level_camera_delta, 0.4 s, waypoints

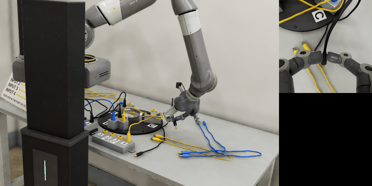R 190 546 1386, -30 82 49, 88 3 47, 6, tips 0 -17 158, 30 108 169, 0 12 161, -30 116 165. Base. Camera 636, 2 30 96, 100 -6 0

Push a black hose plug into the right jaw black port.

R470490570518454513494t500513492i500496503m500480488r500498501 B500500500
